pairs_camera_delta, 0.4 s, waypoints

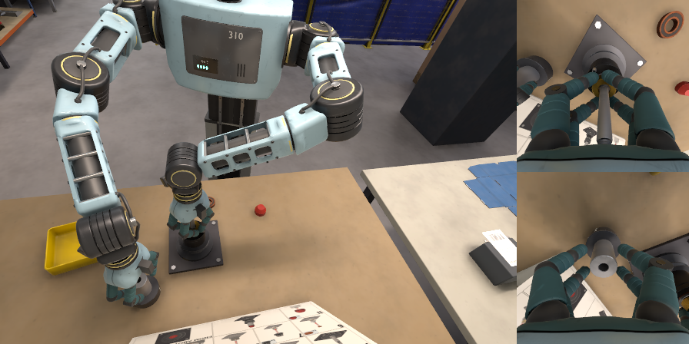R -267 244 577, -11 68 73, 21 -70 68, 40, tips 19 -28 131, 19 28 131, -19 28 131, -19 -28 131. L -165 138 653, -11 68 72, 64 -50 58, 3, tips 23 6 128, 19 -13 130, -19 -4 128, -19 11 129. Base. Camera 1544, 11 -68 -73

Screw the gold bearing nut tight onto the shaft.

R: position x=+1 y=-1 z=+0 grip=-32 thumb thumb_x=+0 thumb_y=+15 thumb_z=+1 index index_x=+0 index_y=-15 index_z=+0 middle middle_x=+0 middle_y=-15 middle_z=+0 ring ring_x=+0 ring_y=+16 ring_z=-1 | L: position x=+1 y=-3 z=+1 rotation rx=+0.1 ry=+0.6 rz=+0.5 grip=+32 thumb thumb_x=-3 thumb_y=+22 thumb_z=+4 index index_x=+0 index_y=-13 index_z=+1 middle middle_x=+0 middle_y=-23 middle_z=+4 ring ring_x=+0 ring_y=+16 ring_z=+2
